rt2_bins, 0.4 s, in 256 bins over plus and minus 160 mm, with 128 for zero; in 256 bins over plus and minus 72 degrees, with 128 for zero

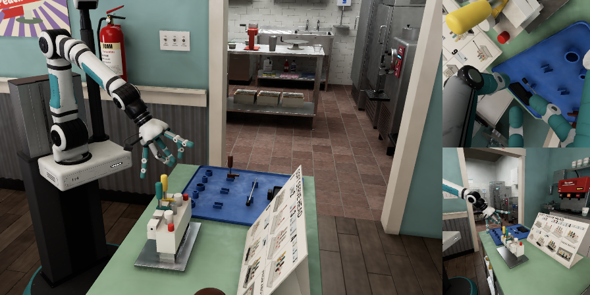R 587 105 227, 56 26 -78, -44 90 -1, 34, tips 0 -25 146, 112 -36 130, 15 20 146, -15 20 147, -110 -36 132. Camera 1489 -605 756, -64 66 -39, 72 70 1

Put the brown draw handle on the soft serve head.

0 107 201 110 128 128 127 199 128 128 128 128 128 128 128 128 128 128 128 128 128 128 128
